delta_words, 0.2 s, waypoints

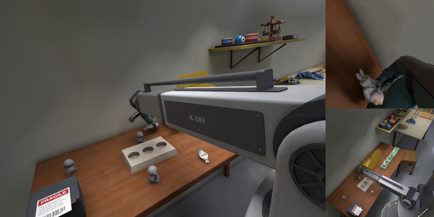R -95 380 845, 47 86 18, -44 5 90, 32, tips 15 19 122, 23 66 123, 6 64 123, -8 29 71, -16 30 62. Base. Camera 415, -3 33 94, 99 10 0

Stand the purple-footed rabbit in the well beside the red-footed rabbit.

R right 11 up 44 away 9 tipnear 3 cw 4 tipleft 5 close 15t501515497i500494499m500494498r500499496l500500498 B500500500
